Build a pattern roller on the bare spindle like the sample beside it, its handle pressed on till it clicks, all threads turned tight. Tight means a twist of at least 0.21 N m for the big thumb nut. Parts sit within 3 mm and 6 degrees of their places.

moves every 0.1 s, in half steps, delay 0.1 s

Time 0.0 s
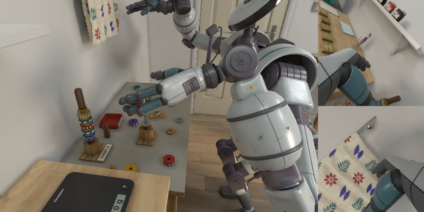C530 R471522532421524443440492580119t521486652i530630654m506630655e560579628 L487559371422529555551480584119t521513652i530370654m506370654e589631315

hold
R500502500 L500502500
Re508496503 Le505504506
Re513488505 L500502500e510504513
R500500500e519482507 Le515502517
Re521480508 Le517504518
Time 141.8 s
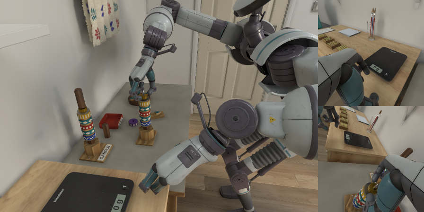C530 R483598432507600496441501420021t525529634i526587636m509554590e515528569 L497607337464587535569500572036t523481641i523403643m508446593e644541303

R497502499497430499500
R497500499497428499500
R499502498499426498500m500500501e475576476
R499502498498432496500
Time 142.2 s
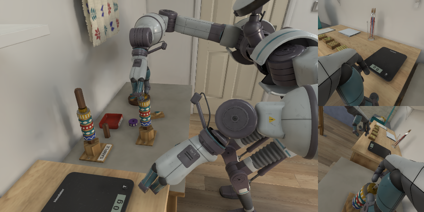C530 R483598433508600499486500401021t525529634i526587636m509554592e511543568 L497607337464587535569500572036t523481641i523403643m508446593e644541303

R500500496499458498500
hold
hold
hold
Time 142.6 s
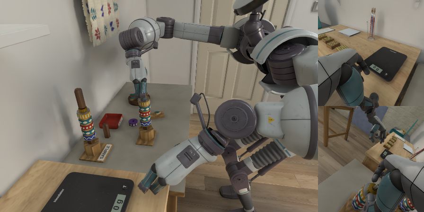C530 R483598432508600500504500400021t525529634i526587636m509554593e509548565 L497607337465587535570500572036t523481641i523403643m508446593e644540303

hold
R498500501
hold
R496500502
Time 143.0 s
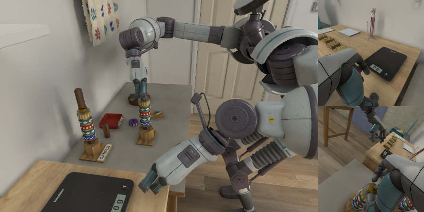C530 R483598432509600500504500400021t525529634i526587636m509554593e509548565 L497607337464587535569500572036t523481641i523403643m508446593e644540303

hold
hold
hold
R498502501500504500500t500504500i500496500
R498504501500508500500t500505500i500495500
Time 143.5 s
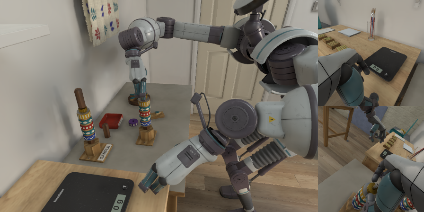C530 R482598432509600500503500400020t525530634i526586636m509554593e509548565 L497607337464587535569500572036t523481641i523403643m508446593e644540303

R501502502500512500500i500495500
R501500502500516500500i500495500
R501500502500534500500t500497499i500499499
R500502500500556500500t500500498i501497498m500500499e519444526
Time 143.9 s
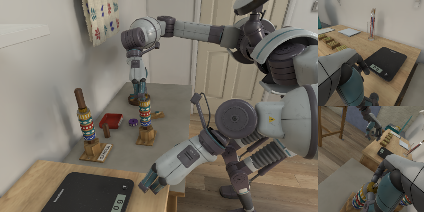C530 R482599432509600500490500401014t524533634i526581636m509554593e510546568 L497607337464587535569500572036t523481641i523403643m508446593e644540303

R503500501500568500500t500504497i501495497m500500496
R503498501500570500500t501508498i501493498e522416509
R501500502501570502500i501494498m500500496e514442502
R501500502501570502500t501507499i501492498m500500496e502484495
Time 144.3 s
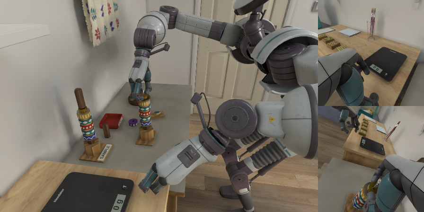C530 R482599433508600496446501416013t524534633i526580635m509554589e514532570 L497607337464587535569500572036t523481641i523403643m508446593e644540303

R501500502501572502500t501508498m500500496e493504486
R501500502501578502500i501491497m500500496
R501500502501584502500m500500496
R503502501501590502500e486460429
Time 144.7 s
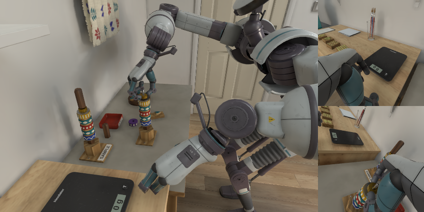C530 R482599433505600492411501455012t524534633i526580636m509554583e513530565 L497607337465587535569500572036t523481641i523403643m508446593e644541303

R503502501503600501500m500500496
R504502498503610501500e480456383
R504502498504616500500
R504502498504616500500m500502498e482480365
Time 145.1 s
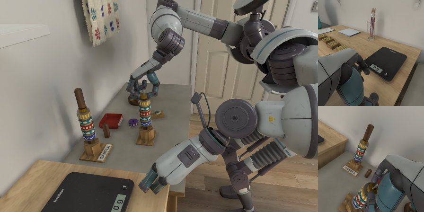C530 R483599433498599490403501526012t524534633i526580636m509554580e509523545 L497607337465587535569500572036t523481641i523403643m508446593e644540303

R503502496504614500500e490480367
R503500496504604500500e503466379
R504500498504566500500
R504500498504528498500
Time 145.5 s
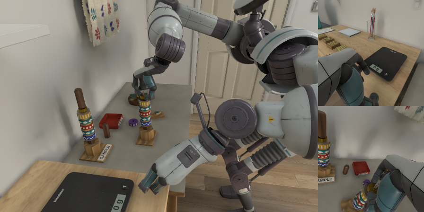C530 R483599432492600494440500580013t524534633i526580636m509556578e509519524 L497607337465587535569500572036t523481641i523403643m508446593e644540303

hold
Rt501505498i501493497
Rt501502499i501496498
R502500499502498499500i500497499
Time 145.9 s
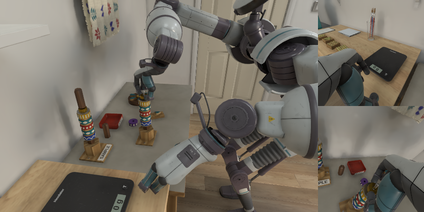C530 R483599433493600495442500582013t525534633i526580636m509556578e508519523 L497607337464587535569500572036t523481641i523403643m508446593e644540303

R500502500500494500500t500501500i500499500e504492503
R498502501500484500500t499500500i499500500
R498500501498460501500t500499500i500501500
R498498501498432501500t500498500e506492568
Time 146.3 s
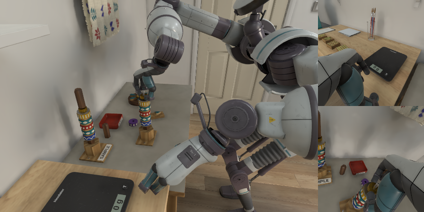C530 R483599432494600495432500574015t525534633i526582636m509556578e509518526 L497607337464587535569500572036t523481641i523403643m508446593e644540303

R499498503497406499500i500501500
R500496504499390498500t499495501i499503500e513504622
R498498505498382501500t499495500i499505499m500499505
R496496502498384501500t500497500m500499507e519530628
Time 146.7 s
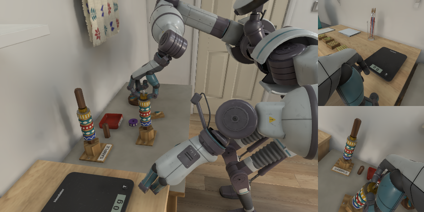C530 R483599433500600493401501512021t524529634i525585636m509556579e511518547 L497607337464587535570500572036t523481641i523403643m508446593e644540303

R496498502497392499500t500501499i500502499m500500507
R497498499497400499500t500502500m500500508e521524592
R496500500496410500500m500500507e519522573
R497498499496420500500m500499506
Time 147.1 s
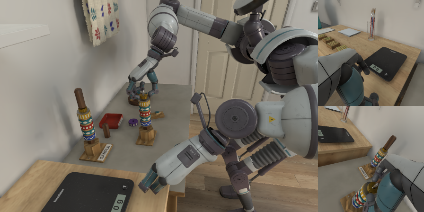C530 R483599433504600495416501446021t524530633i525587635m509555590e515523564 L497607337464587535569500572036t523481641i523403643m508446593e644540303

R497498499496426497500
R496498500496428497500e496552529
R496500500496428497500
R497500499497428499500e482582504
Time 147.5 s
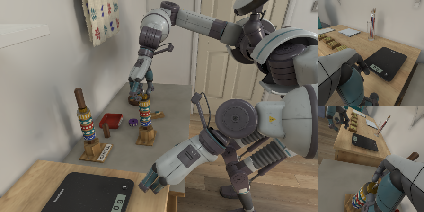C530 R482598433507600497453501412020t524530633i525587635m509554593e514532570 L497607337464587535569500572036t523481641i523403643m508446593e644540303

R499502498499428498500
R499500498499426498500
R498500496499436498500
R499500498499464498500
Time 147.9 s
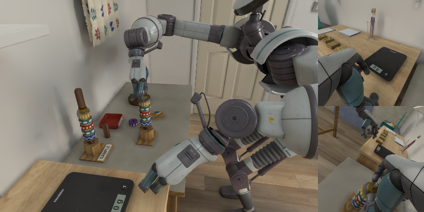C530 R482599432508600500499500400020t524530633i525587635m509554593e510548566 L497607337464587535569500572036t523481641i523403643m508446593e644541303

R499500498499488498500
hold
hold
hold
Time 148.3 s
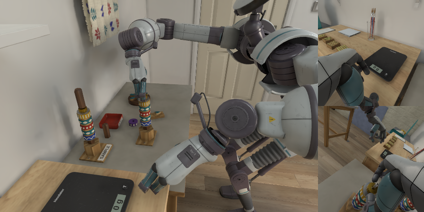C530 R482599432509600500505500400020t524530633i525587635m509554593e509550565 L497607337464587535569500572036t523481641i523403643m508446593e644541303

hold
hold
hold
R502500499
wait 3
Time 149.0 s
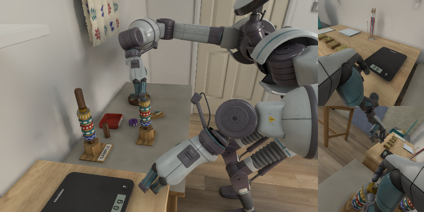C530 R482599432509600500504500400020t524530633i525587635m509554593e509550565 L497607337464587535569500572036t523481641i523403643m508446593e644541303

R500502500500504500500t500503500i500497500
R500502500500510500500t500504500i500495500e504488509
R501502502500512500500t500504500e506482508
R501500502500516500500t500498500i501495500 Le500498500
R498498501500534500500i500500501e512466521
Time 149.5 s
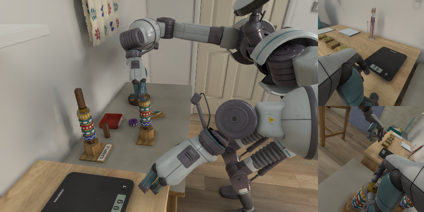C530 R482599432509600500498500400015t524533634i526583635m509554593e510547567 L497607337464587535570500572036t523481641i523403643m508446593e644540303

R501508502502556499500t500501499i500498499m500500499
R501494502501566502500t501507498i501495498m500500496
R503498501499568503500t501509497i502492496
R501500502498570501500m500500496e514442502
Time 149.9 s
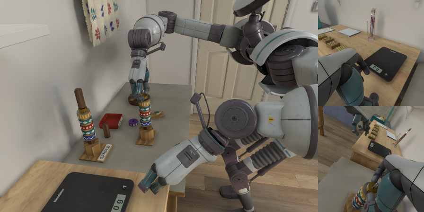C530 R482599432509600497462501407014t524533633i526581635m509554590e513536570 L497607337464587535569500572036t523481641i523403643m508446593e644541303

R503500501500572500500t501508497i501492497m500500496e500490496
R503500501501574502500t501508498m500500496e486538489
R503502501501580502500m500500496
R501500502501586502500t501507498m500500496
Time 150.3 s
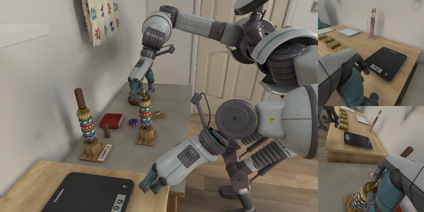C530 R483599433506600493422501437013t524534633i526580635m509555585e512538568 L497607337465587535569500572036t523481641i523403643m508446593e644540303

R502500499503594501500
R504500498503602501500m500500496
R504500498504610500500e476464383
R504500498504616500500
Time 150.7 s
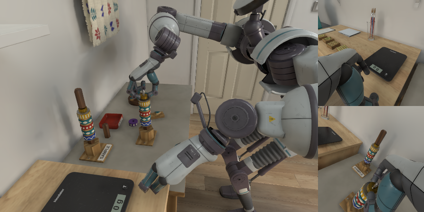C530 R483599433501599490400501498013t524534633i526580635m509555581e508533552 L497607337464587535569500572036t523481641i523403643m508446593e644540303

R503500496505616502500m500501499e491444358
R503500496505616502500e508418357
R504498498507602501500e518416374
R504498498504562500500e513452421
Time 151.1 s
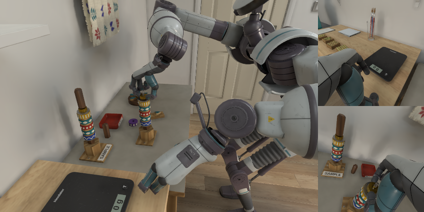C530 R483599433494599492428501570013t524534633i526580635m509555579e508520527 L497607337465587535569500572036t523481641i523403643m508446593e644540303

R502498499504524498500
hold
hold
hold
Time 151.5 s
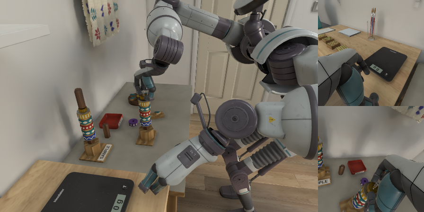C530 R483599433493600495442500582013t524535633i526580635m509556579e509518523 L497607337465587535569500572036t523481641i523403643m508446593e644540303

R501500497500494500500t501504498i501495498
R499502498500486500500t500501500i500499500
R500502500500464500500t500499500i500501500
R499500503500438500500e507490557
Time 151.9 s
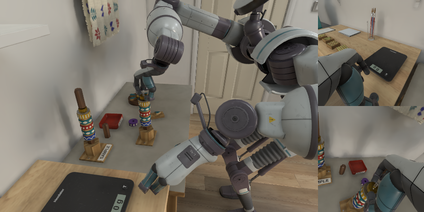C530 R483600432494600495437500578014t524534633i526581635m509556579e509518525 L497607337464587535569500572036t523481641i523403643m508446593e644540303

R499498503500410500500t500498500
R497494504498392501500i500501500e513500617
R497494504497384499500t499496500i499504500
R497496504497384499500e517532634
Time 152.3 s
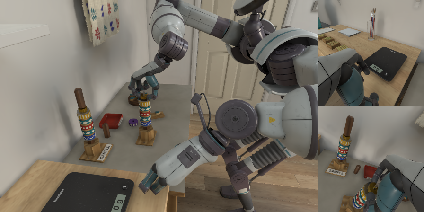C530 R483599432498600493403500526016t524532633i526583635m509556579e511518545 L497607337464587535569500572036t523481641i523403643m508446593e644540303

R497500504497392499500t500498500i500502500e517542620
R496500502496400500500i500501500m500499504e521528596
R497500499496410500500m500499508e519520573
R497498499497418499500m500498509
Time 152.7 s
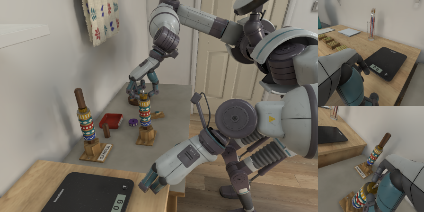C530 R483599433504600494411501455020t524529633i525586635m509555581e515523564 L497607337464587535569500572036t523481641i523403643m508446593e644540303

R497500499496424497500m500500508
R496502500496428497500m500500506
R496502500496430497500e492558519
R497500499497430499500m500500502
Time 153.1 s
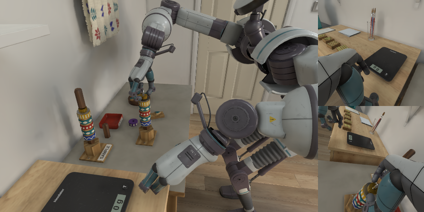C530 R483599432507600496445501417020t524529633i525586635m509554591e514532570 L497607337464587535569500572036t523481641i523403643m508446593e644540303

R499500498499428498500
R499500498499426498500e476576478
R499502498499430498500
R499500498499456498500
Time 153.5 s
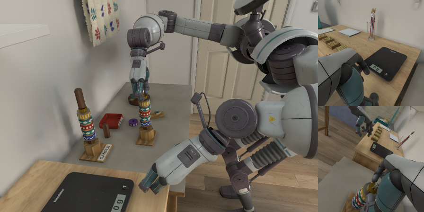C530 R482598432508600500491500400020t524529633i525586635m509554592e510545567 L497607337464587535569500572036t523481641i523403643m508446593e644539303

hold
R502498499499498498500
hold
Ri500499500
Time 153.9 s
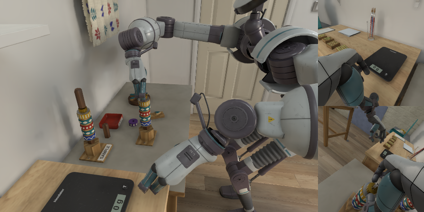C530 R482599432509600500504500400020t524529633i525586635m509554592e509548565 L497607337464587535569500572036t523481641i523403643m508446593e644540303

R498502501500502500500t500504500i500496500
R498504501502508499500t500505500i501495500
R500502500502512499500i501495500
R500500500500512500500t500503500i501495500
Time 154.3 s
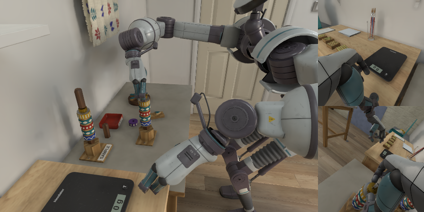C530 R482599432509600500501500400015t524533633i526582636m509554592e510547566 L497607337464587535569500572036t523481641i523403643m508446593e644540303

R501500502501526502500t500499499i500498499
R501502502501548502500t500503498i500496497m500500497e516452524
R501500502500564500500t501506497i501494496m500499496e522428523
R503498501498568501500t501507498
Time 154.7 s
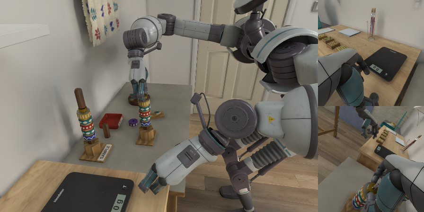C530 R482599432509600499478501403013t524533633i526580634m509554591e512539569 L497607337464587535569500572036t523481641i523403643m508446593e644539303

R503500501498570501500t501508498i501492498m500500496
R501498502501570502500t501507498m500500496e507470501
R501500502501570502500m500500496e496500491
R501502502501574502500m500500496
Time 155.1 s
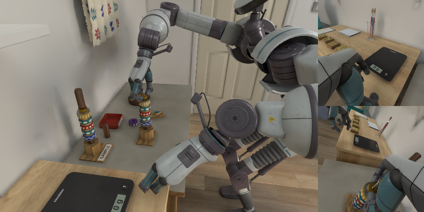C530 R483599432508600495435501424012t524534633i526580635m509554586e514532569 L497607337464587535569500572036t523481641i523403643m508446593e644540303

R501500502501582502500
R503500501503588501500m500500496
R504500498503596501500e481464414
R504502498503606501500m500501497e479460390
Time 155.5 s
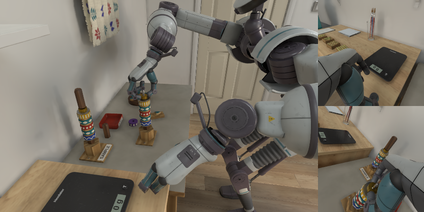C530 R483599433504600491404501471012t524535633i526580635m509554581e511527559 L497607337464587535569500572036t523481641i523403643m508446593e644540303

R504502498503614501500
R504500498504618500500e481478365
R504500498506616499500m500502499e484490364
R503500496506612499500e499468368
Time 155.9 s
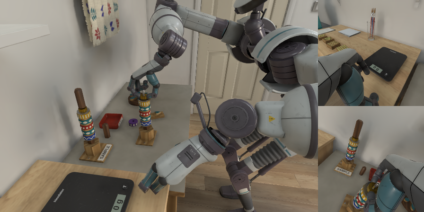C530 R483599433497599490411501546012t524535633i526580635m509555579e508522535 L497607337465587535569500572036t523481641i523403643m508446593e643540303

R503500496504582500500e507466402
R504498498504542500500
hold
hold
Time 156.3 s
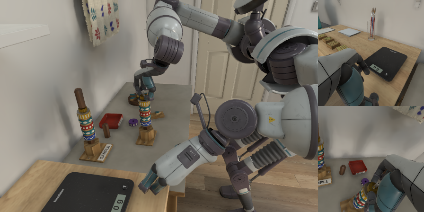C530 R483599432493600495442500582013t524535633i526580636m509556578e509518523 L497607337464587535569500572036t523481641i523403643m508446593e644540303

Rt501503499i501494498
Rt501502499i501496498
Rm500499501
R502498499
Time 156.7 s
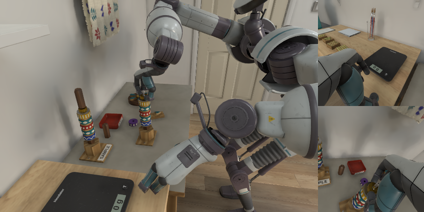C530 R483599433493600495442500581013t524535633i526581636m509556578e509518523 L497607337464587535569500572036t523481641i523403643m508446593e644540303

hold
hold
R502500499500494500500t500501499i500497499
R502500499500486500500t500501500i500499500
R502500499500464500500t500499500i500501500
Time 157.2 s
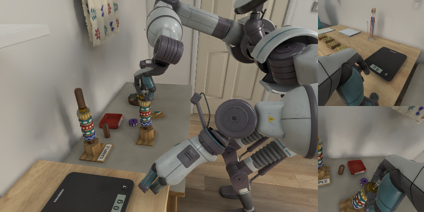C530 R483599432493600495440500580013t524535633i526581635m509555579e509518524 L497607337464587535569500572036t523481641i523403643m508446593e644540303

R500498500500438500500e507486557
R499498503499410498500t500499500i500501500
R498496505497392499500t500498500e514498619
R496498506497384499500t500496501i500504500
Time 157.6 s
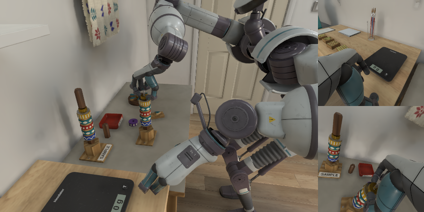C530 R483599432497600494410500544015t524533633i526583636m509555579e510517539 L497607337464587535569500572036t523481641i523403643m508446593e644539303

R497496504496384500500t500496500e518530637
R496500502496390500500t500498500m500500501
R497500499496398500500m500499503e521528596
R496500500497408499500m500499507e519520573
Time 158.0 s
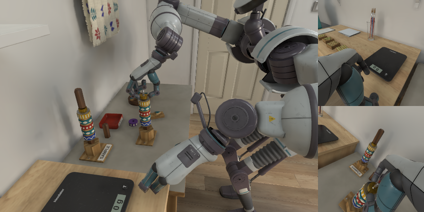C530 R483599432503600493405501469021t524529633i526586636m509555580e513522561 L497607337464587535569500572036t523481641i523403643m508446593e644540303

R497498499497420499500i499500500m500499509
R497498499496426497500m500500508
R497502499496428497500m500500506e498546528
R496500500496430497500
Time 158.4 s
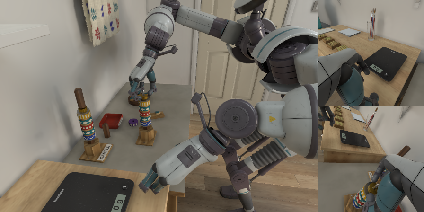C530 R483598432507600496436501423020t524530633i525586636m509554589e515528569 L497607337464587535569500572036t523481641i523403643m508446593e644540303

R497500499497430499500m500500502e484580508
R497500499497428499500
R497502499499426498500
R497500499498432496500m500500501
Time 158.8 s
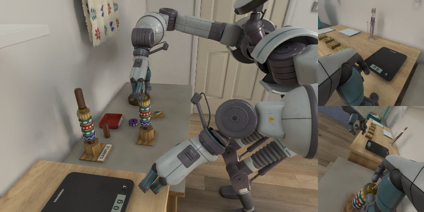C530 R483599432507600498480500402020t524530633i525586636m509554592e511544568 L497607337464587535569500572036t523481641i523403643m508446593e644540303

R501500497498458496500
R502502499501484497500
R503500501502498499500
hold
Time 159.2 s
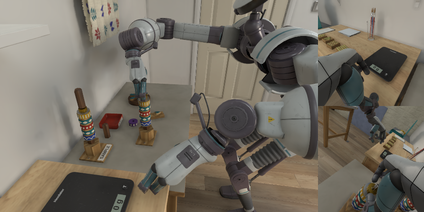C530 R483599432509600500505500400020t524530633i525586636m509554593e509550565 L497607337465587535569500572036t523481641i523403643m508446593e644540303

hold
hold
R497502499
R497502499
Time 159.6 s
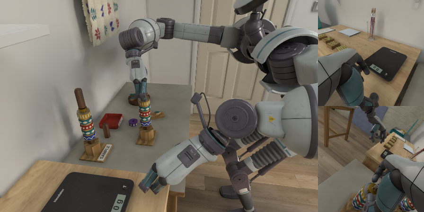C530 R483599432509600500504500400020t524530633i525586636m509554593e509550565 L497607337464587535569500572036t523481641i523403643m508446593e644540303

R498502501
hold
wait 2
R500502500500506500500t500503500i501497500e503490505
R500502500500510500500t500505500i501494500e505486506
